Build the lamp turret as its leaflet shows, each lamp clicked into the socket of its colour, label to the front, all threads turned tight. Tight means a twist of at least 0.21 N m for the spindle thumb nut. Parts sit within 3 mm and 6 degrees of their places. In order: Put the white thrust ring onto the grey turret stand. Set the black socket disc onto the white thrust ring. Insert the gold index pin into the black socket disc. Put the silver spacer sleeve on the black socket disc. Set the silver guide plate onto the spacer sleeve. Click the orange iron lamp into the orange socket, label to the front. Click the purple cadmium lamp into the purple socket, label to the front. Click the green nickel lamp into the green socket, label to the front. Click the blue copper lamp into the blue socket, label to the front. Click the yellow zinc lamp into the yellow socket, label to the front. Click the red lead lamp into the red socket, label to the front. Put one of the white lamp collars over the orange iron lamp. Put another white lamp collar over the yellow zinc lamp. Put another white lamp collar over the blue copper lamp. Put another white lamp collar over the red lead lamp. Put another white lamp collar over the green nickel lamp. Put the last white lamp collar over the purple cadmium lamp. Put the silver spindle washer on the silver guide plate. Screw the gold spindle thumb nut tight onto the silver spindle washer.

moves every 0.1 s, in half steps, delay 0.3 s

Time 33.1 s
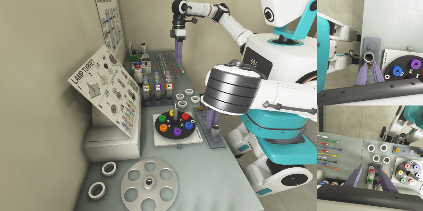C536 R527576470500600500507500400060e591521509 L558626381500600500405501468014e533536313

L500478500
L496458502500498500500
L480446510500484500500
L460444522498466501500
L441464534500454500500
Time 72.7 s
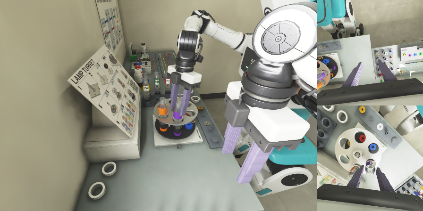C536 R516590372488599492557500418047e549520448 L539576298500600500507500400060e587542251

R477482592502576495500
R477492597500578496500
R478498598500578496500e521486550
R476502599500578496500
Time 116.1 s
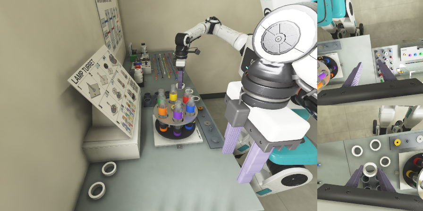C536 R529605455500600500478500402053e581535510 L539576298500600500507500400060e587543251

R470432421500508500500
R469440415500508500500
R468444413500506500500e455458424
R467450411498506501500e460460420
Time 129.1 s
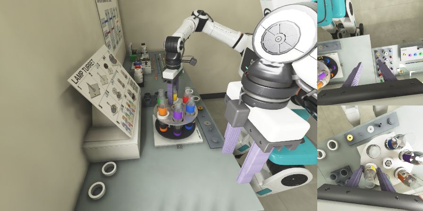C536 R515605407500600500456500410053e552525472 L539576298500600500507500400060e587543251

hold
hold
hold
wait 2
R500490500
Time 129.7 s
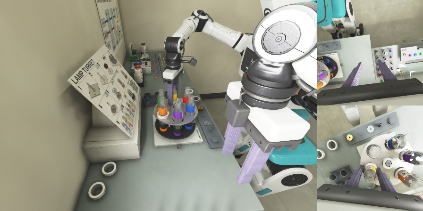C536 R515605407500600500456500410058e552526472 L539576298500600500507500400060e587543251

R500470500
R500444500
R500420500e516462492
R504406503
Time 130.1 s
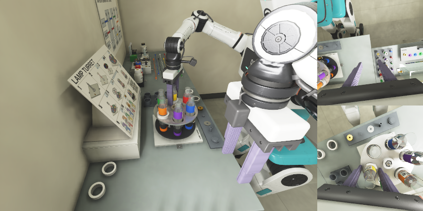C536 R515604407500600500456500410063e552525472 L539576298500600500507500400060e587543251

R509402509
R525424528
R547464553
R560504566
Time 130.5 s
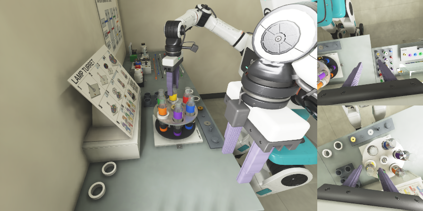C536 R515586408500600500456500410063e557517472 L539576298500600500507500400060e587543251

R561534568e542512575
R557552565501500497500e542520571
R556562562
R554566558
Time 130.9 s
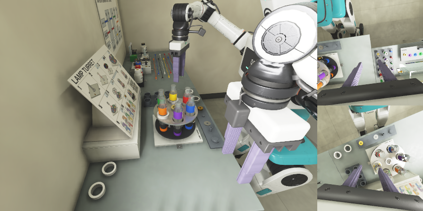C536 R526580419499600500456499410063e566516486 L539576298500600500507500400060e587543251

R553568556
R550572555
R547574553e540542549
R545578549e542540544
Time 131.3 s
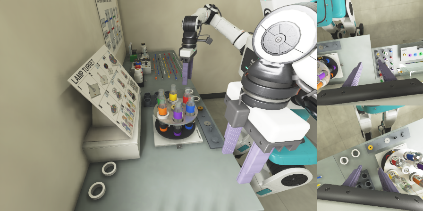C536 R538594433500600500456500410063e575524501 L539576298500600500507500400060e587543251

R543580546
R537574538
R525562528
R515544517
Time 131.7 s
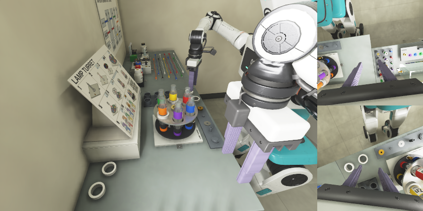C536 R548611444500600500456500410063e584534511 L539576298500600500507500400060e587543251

R506526508
R502514504
R500506500
hold
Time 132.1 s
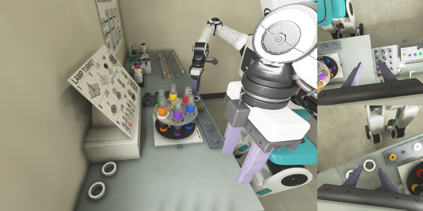C536 R553623449500600500456500410063e588541514 L539576298500600500507500400060e587543251

hold
R500512500
R502526499
R504530498
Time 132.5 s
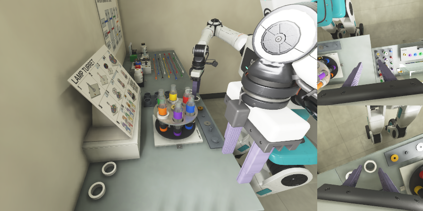C536 R553624450500600500456500410063e587541514 L539576298500600500507500400060e587543251

R504528498
R502524499
R500518500e495500498
R498508501
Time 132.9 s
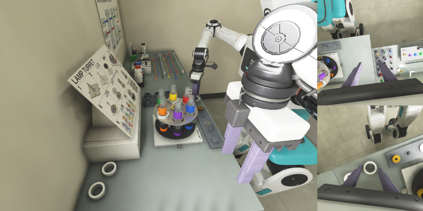C536 R554629449500600500456500410063e586543514 L539576298500600500507500400060e587543251

hold
hold
R500500500500500500460
R500500500500500500460
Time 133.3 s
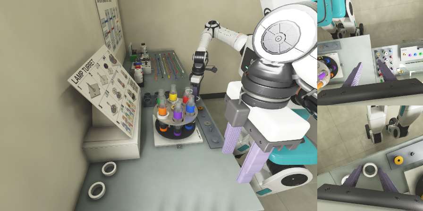C536 R554632449500600500456500410063e585543514 L539576298500600500507500400060e587543251

R500500500500500500460
hold
R500500500500500500460
R500500500500500500490
R501490497500500500490
